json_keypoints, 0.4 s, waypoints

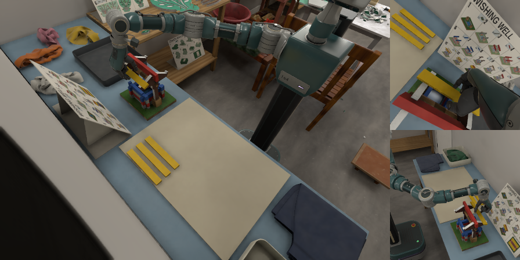R 549 -541 212, -46 2 -89, 89 0 -46, 21, tips 15 21 125, 15 72 126, 6 43 73, -10 40 65, -21 40 59. Base. Camera 902 149 835, -44 -36 -82, -69 72 6
{"arm": {"points": [603.3, -542.5, 318.5, 530.1, -540.7, 221.2, 566.9, -540.7, 202.3], "thumb": [15.0, 21.5, 124.5], "index": [15.2, 72.1, 126.0], "middle": [6.4, 43.5, 73.2], "ring": [-9.8, 40.1, 65.1], "little": [-21.2, 39.6, 58.8]}, "base": [0.0, 0.0, 0.000]}

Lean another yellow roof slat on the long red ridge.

{"arm": {"points": [613.2, -534.2, 339.4, 542.0, -532.5, 240.7, 579.3, -532.6, 222.4], "thumb": [15.1, 21.3, 124.1], "index": [15.1, 71.3, 125.9], "middle": [6.4, 43.6, 73.9], "ring": [-9.8, 40.1, 65.2], "little": [-21.4, 39.6, 58.6]}, "base": [0.0, -0.1, 0.000]}
